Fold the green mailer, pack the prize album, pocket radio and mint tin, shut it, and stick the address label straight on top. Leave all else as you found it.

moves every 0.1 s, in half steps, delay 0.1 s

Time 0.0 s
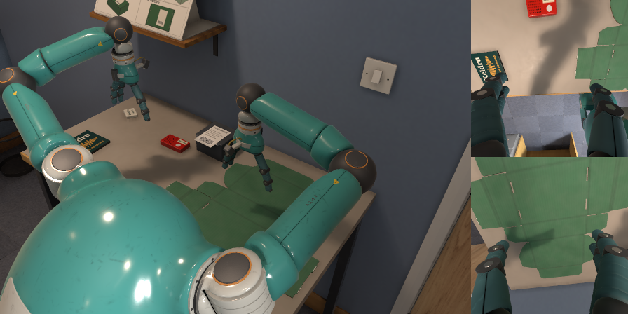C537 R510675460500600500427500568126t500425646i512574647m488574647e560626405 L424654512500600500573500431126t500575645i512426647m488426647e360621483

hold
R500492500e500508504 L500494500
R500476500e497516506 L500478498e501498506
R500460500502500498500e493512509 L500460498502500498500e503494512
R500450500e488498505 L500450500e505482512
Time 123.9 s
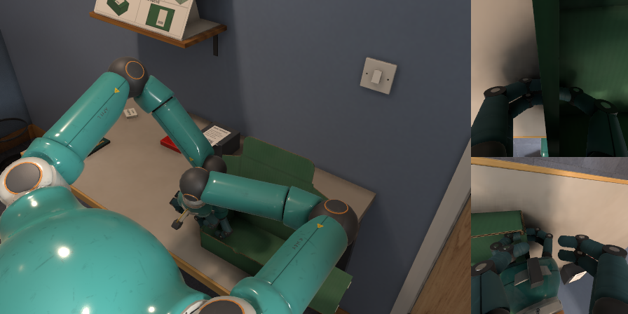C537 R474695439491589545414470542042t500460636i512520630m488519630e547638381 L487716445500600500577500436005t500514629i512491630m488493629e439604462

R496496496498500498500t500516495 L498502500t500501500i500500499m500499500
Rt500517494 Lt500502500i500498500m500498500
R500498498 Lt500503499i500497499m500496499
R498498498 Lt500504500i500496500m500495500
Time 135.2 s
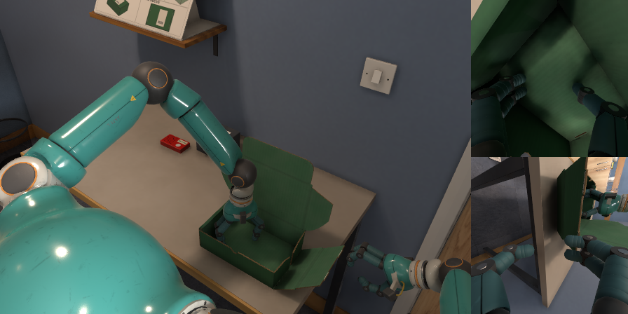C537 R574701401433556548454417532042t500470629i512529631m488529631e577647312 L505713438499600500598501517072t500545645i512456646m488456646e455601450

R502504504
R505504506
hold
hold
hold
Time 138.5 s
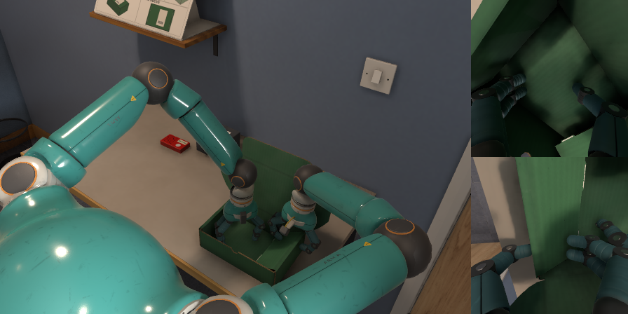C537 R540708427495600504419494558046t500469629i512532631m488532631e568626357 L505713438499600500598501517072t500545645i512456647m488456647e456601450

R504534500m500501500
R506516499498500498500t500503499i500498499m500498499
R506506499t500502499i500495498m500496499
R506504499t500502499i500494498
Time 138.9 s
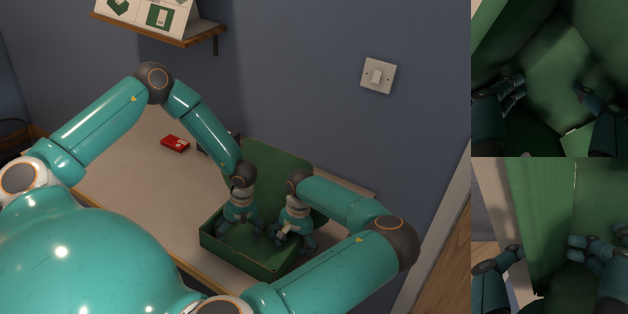C537 R540713426500600500419500558042t500472629i512532631m488532631e566628361 L505713438499600500598501517072t500545645i512456647m488456647e456601450

R506504499m500496499 Lt500497501
R506504497t500503500
R508504497t500501500 Li500508500
R508502499t500501500i500498500
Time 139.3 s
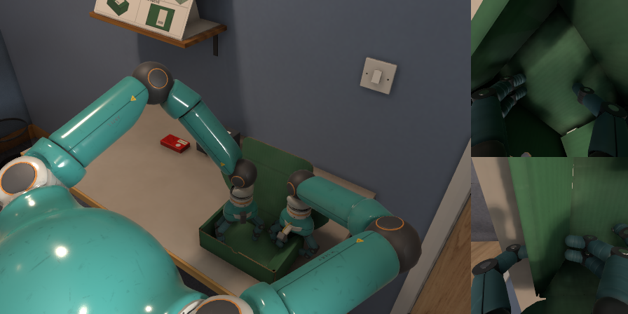C537 R541713425500600500419500558037t500475628i512529630m488529630e566628360 L505713438499600500598501517072t500545646i512456647m488456647e456601450

R508502499
R508502499t500501500
R508504499
R506504499m500498500
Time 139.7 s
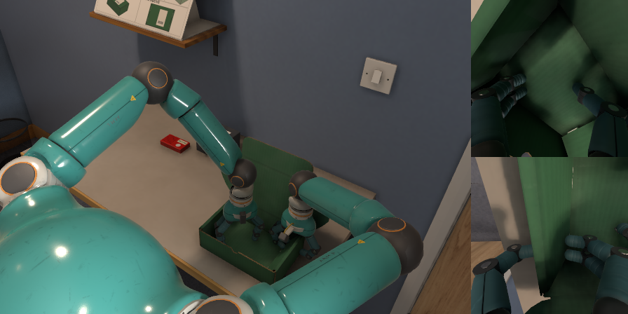C537 R542713425500600500419500558037t500475628i512529630m488529630e567628359 L505713438499600500598501517072t500546646i512456646m488456646e455601450

R508504497 Lt500496500
hold
R506502499i500497499
hold
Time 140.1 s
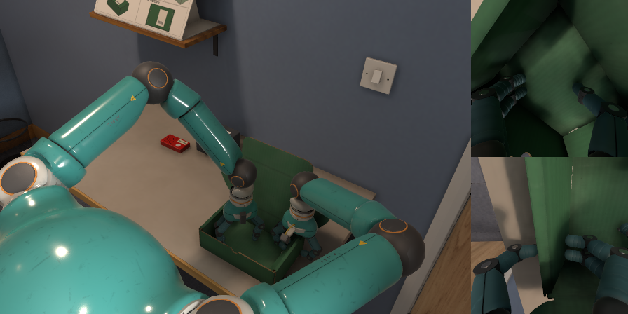C537 R543713424500600500419500558036t500476628i512529630m488529630e567628359 L505713438499600500598501517072t500545645i512456646m488456646e455601450

hold
hold
Rt500501500m500498499
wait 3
Lm500506500
Rm500498500
Lt500495501
Li500508501m500506501
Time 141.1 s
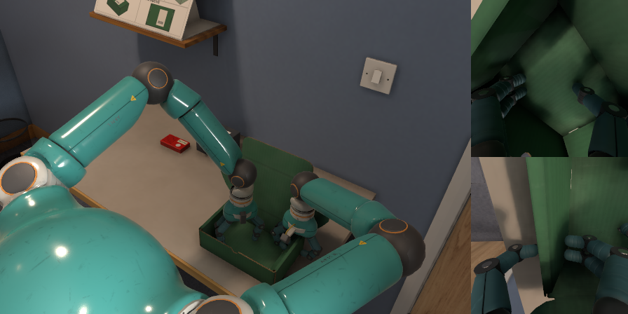C537 R543713424500600500419500558035t500476628i512529630m488529630e567628359 L505713438499600500598501517072t500545645i512456646m488456646e455601450

hold
hold
Lt500496500m500507501
hold
hold
Li500509501
Rm500498499
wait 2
Lm500508501
hold
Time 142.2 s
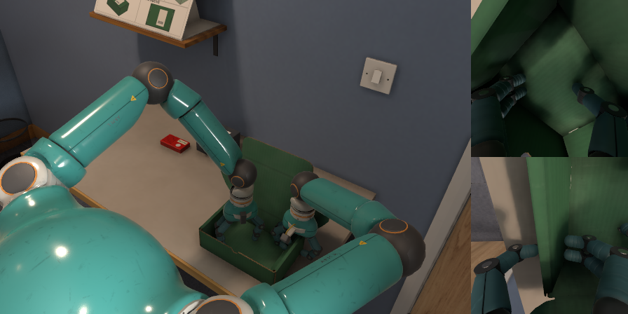C537 R543713424500600500419500558034t500477628i512528630m488528630e567628359 L505713438499600500598501517072t500545645i512456646m488456646e456601450

Li500509501
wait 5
R502502502i500498500m500498500
R500502504t500496501i500499500m500499500
Rt500493501i500501500m500501500 Li500510501
R498502504t500493501i500502500m500502500
R500502502t500504500i500500501m500500501
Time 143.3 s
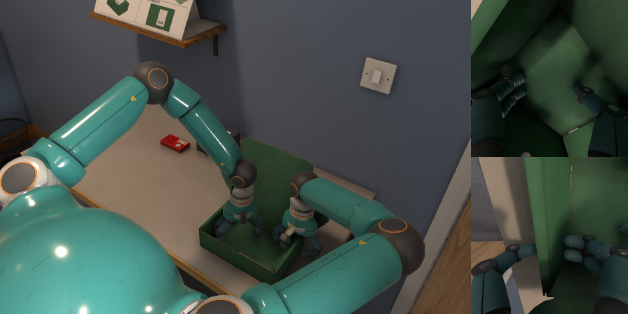C537 R543713424500600500419500558040t500472629i512529630m488529630e567628359 L505713438499600500598501517072t500545645i512456647m488456646e456601450

Ri500500501m500500501 Lm500508501
R502504502t500506500
hold
hold
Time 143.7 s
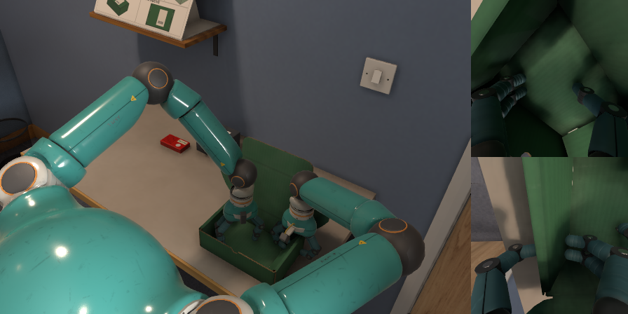C537 R542713425500600500419500558035t500477629i512530631m488530631e567628359 L505713438499600500598501517072t500545645i512456647m488456647e456601450

hold
Rt500497499i500498499m500498499
Rt500499499i500497499m500496499
Ri500496499
Ri500497499m500497499
hold
Rt500501500i500498499m500498499
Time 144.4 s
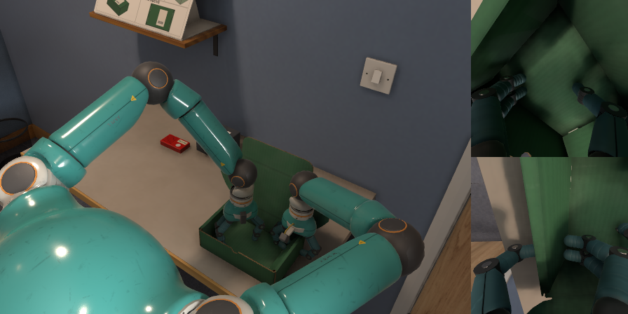C537 R542713425500600500419500558035t500476629i512528630m488528631e567628359 L505713438499600500598501517072t500545645i512456647m488456647e456601450

hold
Li500510500
Ri500498500m500498500
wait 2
Ri500498499m500498499 Lt500495500
hold
Rt500501499
Rt500501500i500498500m500498500
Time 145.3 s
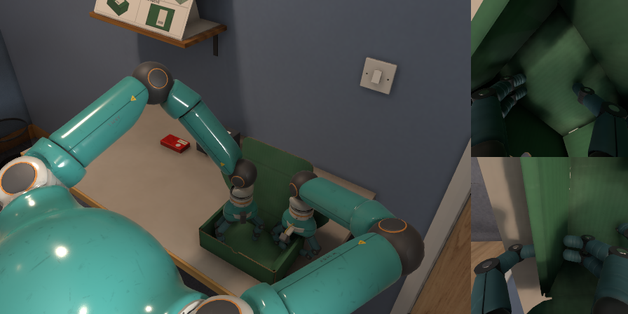C537 R542713425500600500419500558032t500477629i512527630m488527630e567628359 L505713438499600500598501517072t500546645i512456647m488456647e456601450

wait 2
Ri500498500m500498500 Lt500494501
hold
Ri500498499m500497499
Rt500501499i500498499 Li500509500
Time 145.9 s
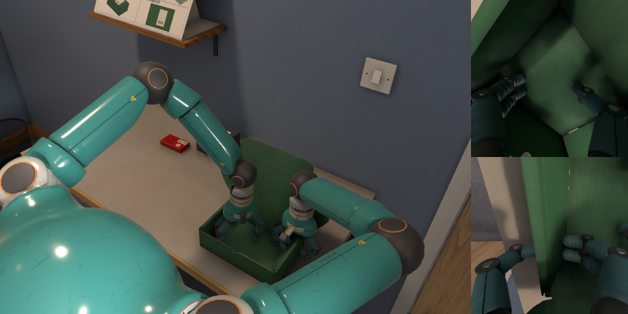C537 R542713425500600500419500558031t500478629i512526630m488526631e567628359 L505713438499600500598501517072t500545646i512456647m488456647e455601450

hold
Rt500501500i500498500
Lt500494500
hold
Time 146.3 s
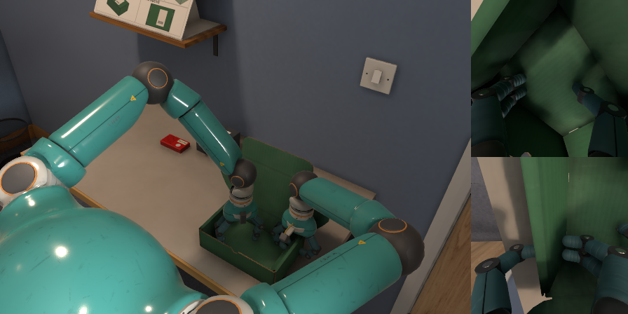C537 R542713425500600500419500558030t500479628i512525630m488526630e567628359 L505713438499600500598501517072t500545646i512457646m488456647e455601450

Ri500498500
hold
Li500508501
Rt500501500m500498500 Li500507501
hold
Ri500498499 Lt500495500
Ri500498499m500498499
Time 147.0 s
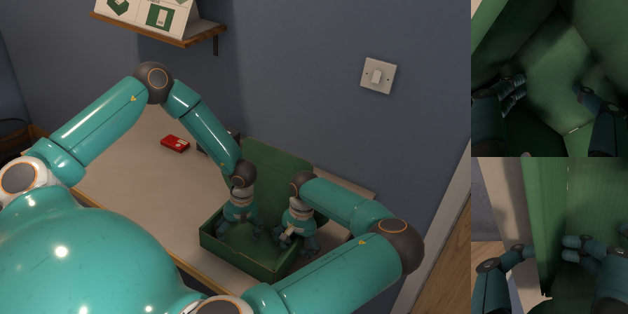C537 R542713425500600500419500558028t500479629i512525630m488524630e567628359 L505713438499600500598501517072t500545646i512457647m488455647e455601450

hold
Ri500498499m500498499
Li500506500m500509500
hold
Ri500498500m500498500
Li500506501
Rt500501500
Lm500509501
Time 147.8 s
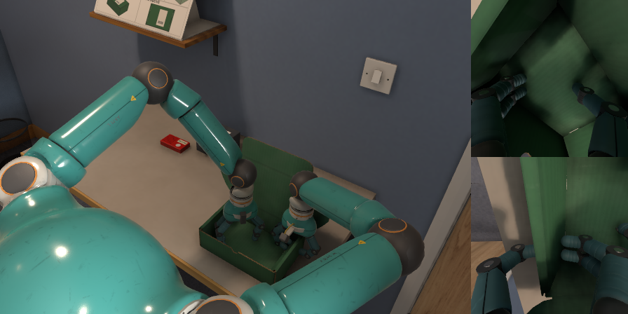C537 R542713425500600500419500558027t500480629i512524630m488524630e567628359 L505713438499600500598501517072t500545645i512457646m488456646e456601450

Ri500498499m500498499 Li500505501
Ri500497499m500497499
Rt500501499
R504504502t500502499i500497499m500497499
Rt500503499i500496499m500496499
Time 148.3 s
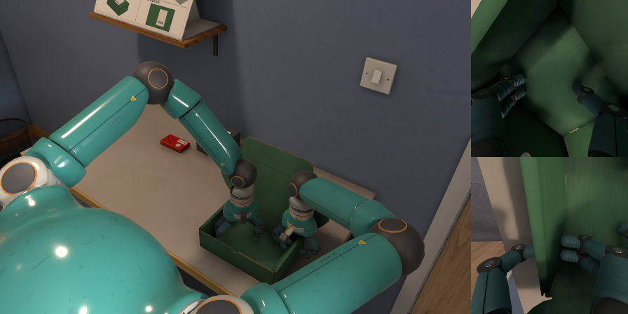C537 R542713425500600500419500558025t500481628i512523630m488523630e567628359 L505713438499600500598501517072t500545645i512457646m488455646e456601450

R502504502 Lm500510501
R502504502t500503499i500496499m500496499
R502504502t500504499i500496499m500496499 Li500504501
R502506502i500495499m500495499
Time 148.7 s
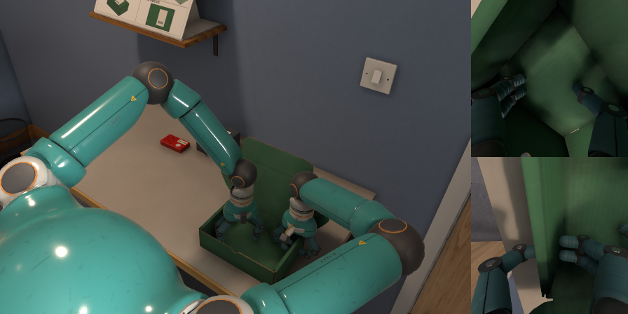C537 R542713425500600500419500558021t500483628i512521630m488521630e567628359 L505713438499600500598501517072t500545645i512457646m488455646e456601450

Rt500505498i500495498m500495498
Ri500494498m500494498 Li500504502
R504508500t500506498 Lt500496501
Ri500493498m500493498
Rt500507497 Lm500510501
R504510500t500507497i500492497m500492497 Li500503501
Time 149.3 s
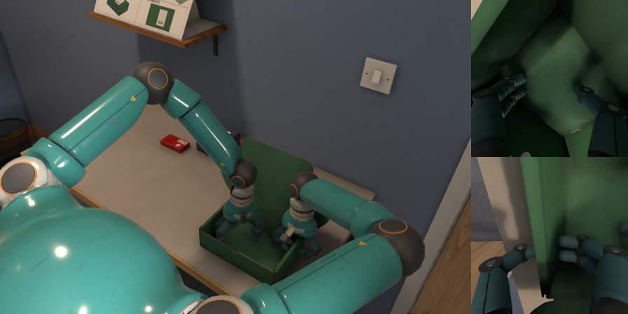C537 R542713425500600501419500558020t500483628i512520630m488520630e567628359 L505712438499600500598501517071t500545646i512457647m488456647e456601450

Lt500496500
Rt500508496
Li500502501m500510500
Rt500509496i500491497m500491497
hold
Rt500510495i500490496m500490496
hold
Rt500505498i500495498m500494498 L496528500i500501501
R504508502t500499500i500499500m500499500 L496522500
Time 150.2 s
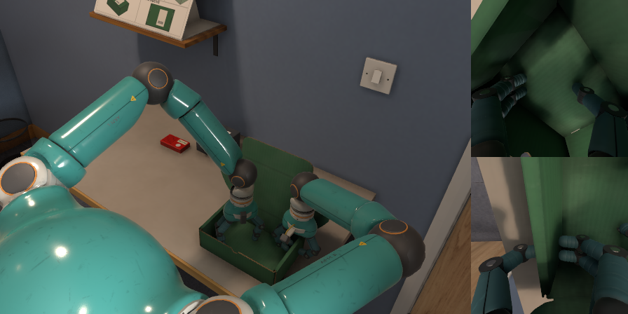C537 R542713425500600501419499558019t500484628i512520630m488520630e567629359 L505713438499600500598501517071t500545646i512457647m488456647e456601450

R504506502t500498500i500501500m500501500 L498516500m500510500
R502504502i500502500m500502500 L498510500i500500501m500510500
R502502502t500504499i500496499m500496499 L498496500
Rt500510496i500491497m500490497 L496472500m500504500
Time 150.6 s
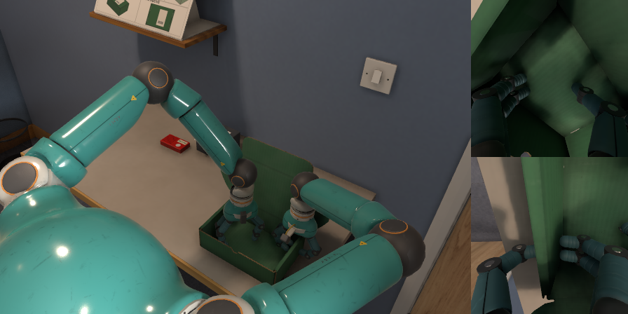C537 R543713425500600500419500558023t500482628i512522630m488522630e567629359 L505712438499600500598501517066t500543646i512457647m488463647e455601450

Rt500514493i500487495m500487495 L496440496t500496492i500507488m500503488
L493414491t500493488i500511484m500504484
Ri500488495 L490406483502504500500t500492486i500509486m500503487
Rt500513493i500488495m500488495 L490408477504508502500t500493490i500509493m500506494
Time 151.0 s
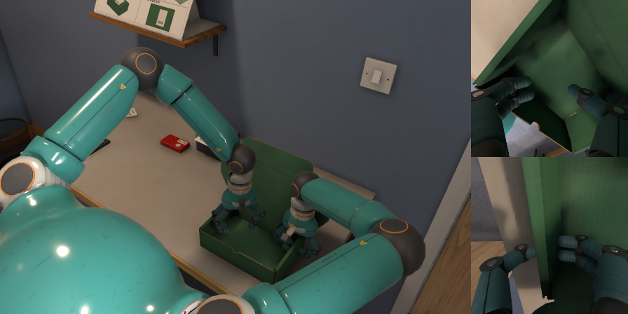C537 R543713425500600500419500558017t500485628i512519630m488519630e567628359 L504698436500600500599500517050t500536637i512467635m488470634e450593450

Rm500488495 L492436467506514503500t500495495i500510497m500508498
Rt500512493i500489495 L495476456512522503500t500497498i500506499m500506499
L499506452517530504500t500495500i500505500m500505500
Rt500512493i500489495m500489495 L499514450517532504500t500494500i500504500m500504500e538496462
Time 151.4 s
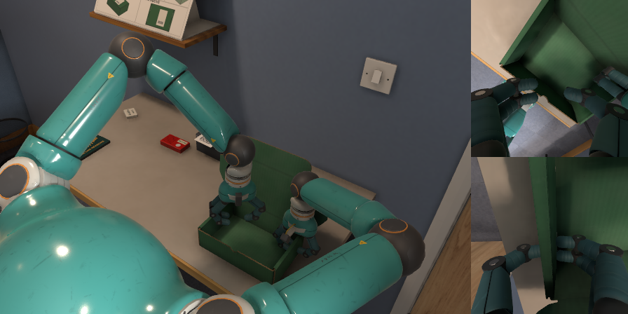C537 R543713425500600500419500558010t500488627i512515629m488515629e567628359 L503687429499600508600500504035t500529629i512476631m488477631e448583445

Re498494504 L499514450517530504500t500497500i500500499m500500499e536502464
L499514452516530502500t500493498i500504498m500504498
Rt500510495i500491497m500490497 L501514450516530502500t500498500i500501500m500501500
L501516450516530502500t500498499i500503499m500503499
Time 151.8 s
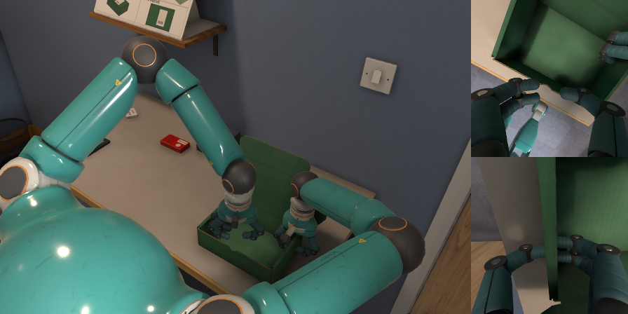C537 R543713425500600500419500558005t500491626i512513628m488513629e567628359 L503690418500598521598504481025t500522628i512480629m488480629e456582436

Rt500511494i500490496m500489495 L521516450514526503500t500493497i500507498m500507498e544522463
Rt500512493i500489495m500488494 L555516452510518503500t500499500i500501500m500501500e551542471
L579520466504510502500t500501502i500498502m500497502
L587524483m500496502
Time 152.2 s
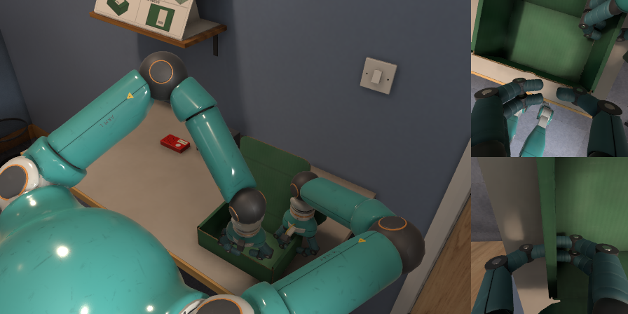C537 R543713425500600500419500558004t500491628i512512630m488512630e567627359 L511693408502595530593509466018t500519628i512483629m488483629e466586426

L568520497i500498501
L532510501
hold
hold
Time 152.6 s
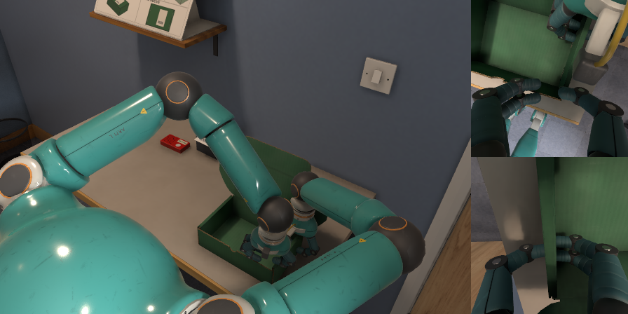C537 R543713425500600500419500558004t500491628i512512630m488512630e567627359 L522696407502595530593509465023t500521630i512480631m488480630e473594423

hold
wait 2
R498500498
hold
hold
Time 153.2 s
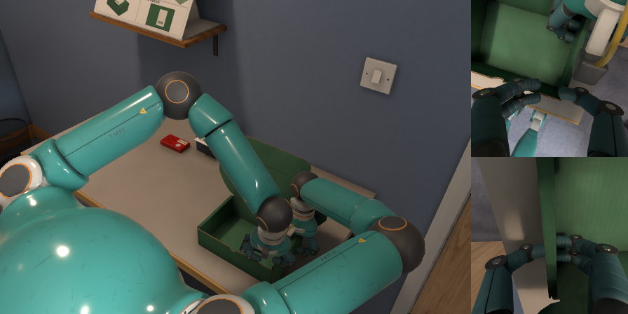C537 R543713425500600500419500558004t500491628i512512630m488512630e567627359 L522696408502595530593509465023t500521630i512480631m488480630e473594423

hold
L497506506
L493512511
Ri500488493m500488493 L495514509
L498514502
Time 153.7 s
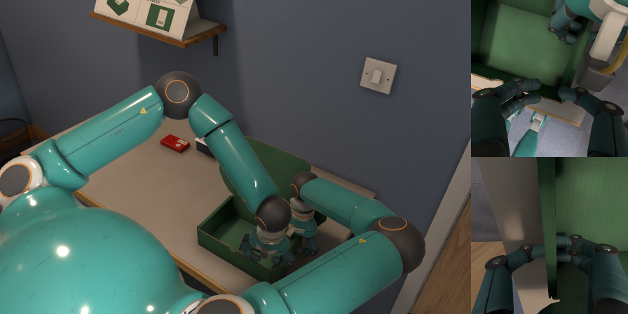C537 R543713425500600500419500558004t500491628i512512630m488512630e567627359 L521698409502595530593509465023t500521630i512480631m488480630e473595424

L500514500
L498516500
L496516500t500502502
hold
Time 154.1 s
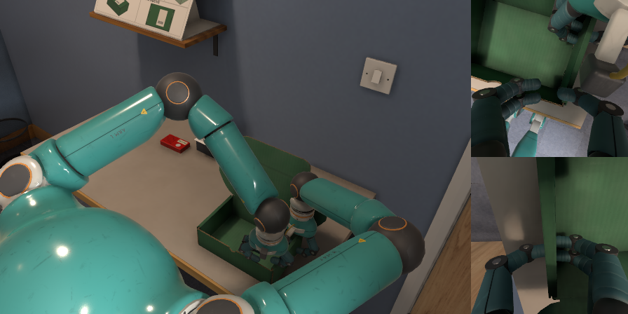C537 R543713425500600500419500558004t500491628i512512630m488512630e567627359 L522699409503595530593508465022t500519627i512480631m488480630e473595424

Lt500503503
Lt500503504
Lm500499502
Lt500504505
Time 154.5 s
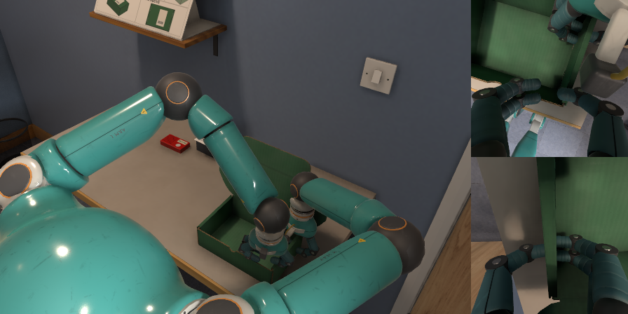C537 R543714425500600500419500558004t500491628i512512630m488512630e567627359 L522699409503595529593508465022t500520627i512480631m488480630e473595424

L498518500
L498520502t500505505
L498522502m500499502
L498526504t500506505
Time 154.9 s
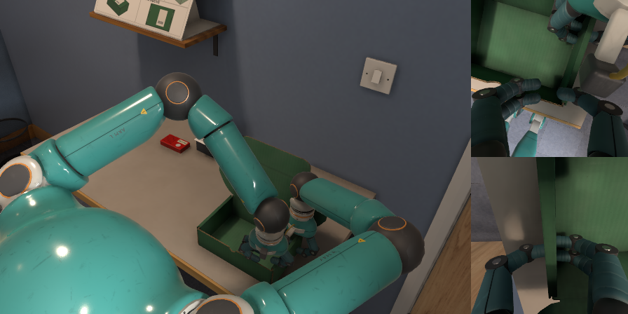C537 R543714425500600500419500558004t500491628i512512630m488512630e567627359 L522699409504596529593507464022t500519628i512480631m488480630e473595424

L498528504t500506506
L499530506t500507506m500499503
Lt500508507
Lt500509507
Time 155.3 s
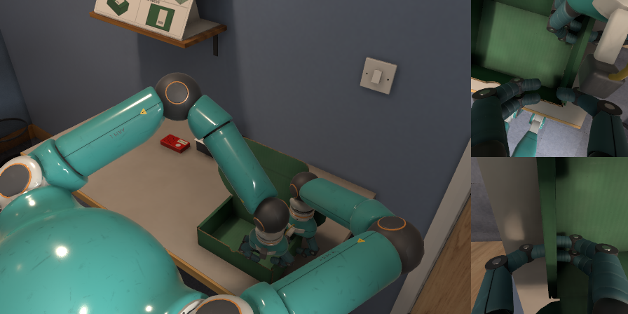C537 R543714425500600500419500558004t500491628i512512630m488512630e567628359 L522699409504596529593507464021t500518627i512480631m488480629e473596425

Lm500500504
Lt500510508
Rt500511494 Lt500511508
R500500500t500508496i500491495m500490494
R500504500t500506497i500493496m500492495 Lt500512508m500499504
R500506500t500505498i500494497m500493496 Lm500499505
R500508500t500504499i500495497m500494497 Lt500512509
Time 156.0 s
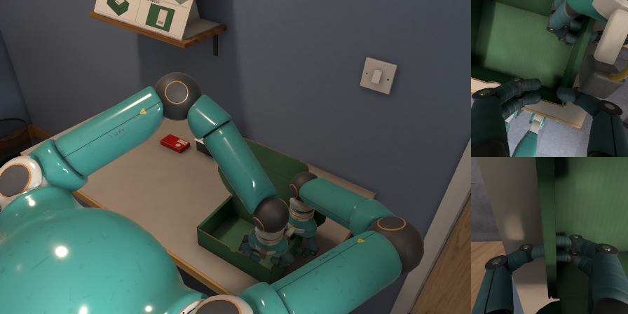C537 R543714425500600500419500558004t500491628i512512630m488512630e567628359 L522699409504596529593507464022t500519628i512480631m488480630e473596425

R500510500m500495497 Lt500512508
R500512500t500503500i500496498 Lt500512508
R500514500m500496497 L500532504m500497505
R500516500t500503500 Lt500512507
